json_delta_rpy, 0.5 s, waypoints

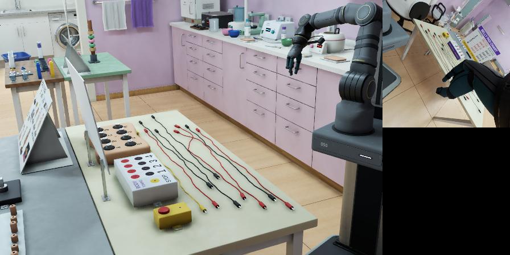R -22 -323 1036, 0 0 -100, 100 0 0, 10, tips 13 23 105, 13 55 106, 5 36 63. Base. Camera 1495 737 1456, -62 -71 -34, -74 67 -4

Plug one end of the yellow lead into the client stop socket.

{"arm": {"position": {"x": 2.6, "y": -1.7, "z": -0.5}, "rotation": {"roll": 0.1, "pitch": 0.2, "yaw": 0.0}, "thumb": {"thumb_x": 0.1, "thumb_y": -0.3, "thumb_z": 0.1}, "index": {"index_x": -0.1, "index_y": 0.3, "index_z": 0.1}, "middle": {"middle_x": -0.1, "middle_y": 0.0, "middle_z": -0.6}}, "base": {"forward": 85.8, "left": -71.1, "turn_left": -13.6}}
